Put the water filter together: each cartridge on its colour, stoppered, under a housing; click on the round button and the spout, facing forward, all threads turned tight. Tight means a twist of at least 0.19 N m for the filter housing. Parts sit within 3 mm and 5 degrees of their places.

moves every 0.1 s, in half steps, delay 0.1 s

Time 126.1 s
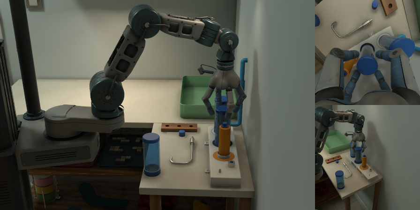C523 R558662599500600500596500528069t500456657i544500658m500544657r456500658e490577587

R500500500500420500500t500512500i487500500m500489500r512500500
R500500500500456500500
R500500500500484500500t500511500i494500499m500489500r511500500
Rt500502499i497500499m500499500r502500499
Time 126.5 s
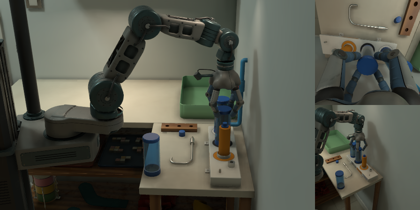C523 R558663599500600500567500574055t500463658i537500658m500537657r463500658e490578585

Rt500506497i489500496m500493497r509500496
Rt500511496i481500494m500485495r516500494
Rt500514495i478500492m500481493r521500492
R500498500500506500500
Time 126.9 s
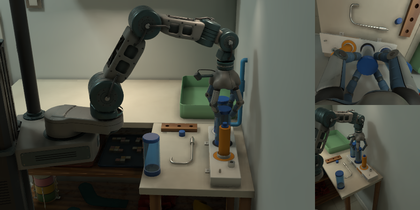C523 R558663599500600500566500575053t500464657i536500658m500536657r464500658e490578585

R500500500500540500500
R500500500500576500500
R500500500500594500500
R500500500500598500500
